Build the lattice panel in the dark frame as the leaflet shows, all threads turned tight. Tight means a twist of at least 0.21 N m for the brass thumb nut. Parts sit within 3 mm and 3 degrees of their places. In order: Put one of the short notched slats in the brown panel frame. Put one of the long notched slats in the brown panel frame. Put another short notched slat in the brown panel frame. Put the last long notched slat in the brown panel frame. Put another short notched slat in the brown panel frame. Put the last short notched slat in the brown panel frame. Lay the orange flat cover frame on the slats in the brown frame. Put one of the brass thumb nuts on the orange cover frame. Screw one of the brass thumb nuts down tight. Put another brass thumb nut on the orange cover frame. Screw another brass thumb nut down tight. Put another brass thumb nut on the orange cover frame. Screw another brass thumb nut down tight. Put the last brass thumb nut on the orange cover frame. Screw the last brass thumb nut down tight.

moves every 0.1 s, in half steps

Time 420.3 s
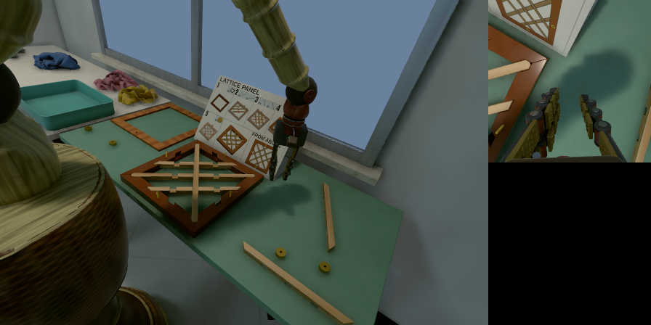C536 R551623405499600500599501489032e478483374

R610496472500510498500
R608496471500510498500
R609498469499510498500
R606502471499510496500
R597508473501508496500
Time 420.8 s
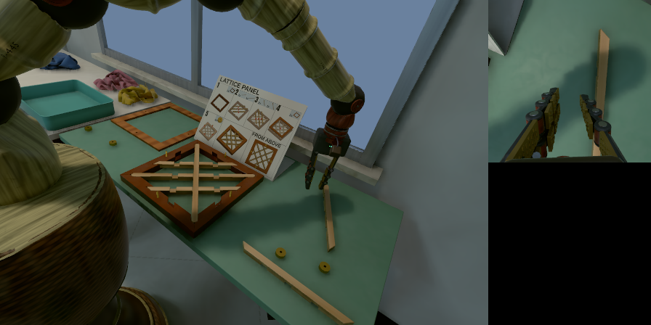C536 R579623397499600500598501481032e493500370

R577518480500506498500
R553526484500506498500
R529528493
R511522497
R500510500
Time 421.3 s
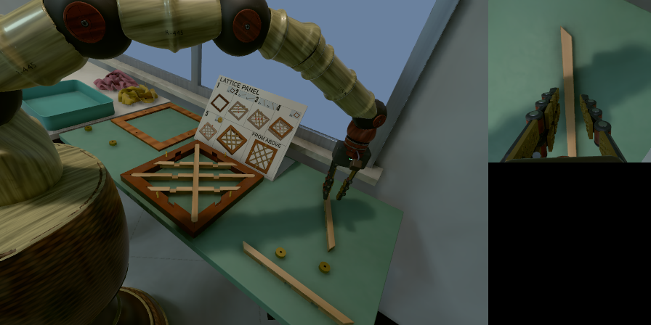C536 R593630394499600500597501477032e501514368

hold
hold
hold
hold
R496496499
R494494499
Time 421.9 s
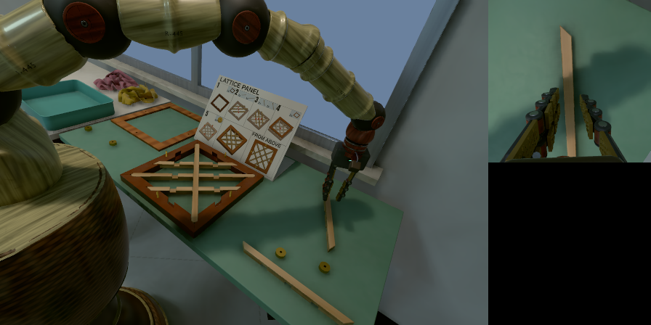C536 R593631394500600500597500477032e501515369

hold
hold
hold
R498512501
R496530501
R496546499
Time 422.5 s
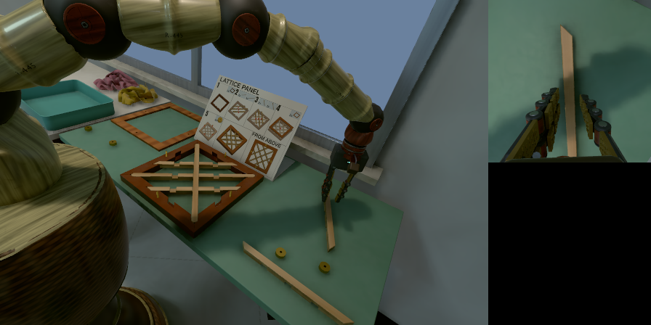C536 R592633394500600500597500477032e501516369

R496544499500500500477
R496528499
R496510499
hold
hold
